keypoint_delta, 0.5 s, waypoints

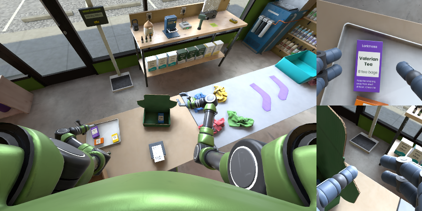R 173 721 483, -62 39 68, 59 -35 73, 29, tips 0 -24 145, 12 22 146, -12 23 146. L -588 898 287, -19 91 36, 89 0 46, 70, tips 0 44 145, 12 -43 147, -12 -43 146. Base. Head 0 60. Camera 1806, 0 87 50, 100 0 0

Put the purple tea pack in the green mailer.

R500500500498502497503498503t500500500i500500500m500500500 L507581495500500502493498496t500501500i500499500m500498500
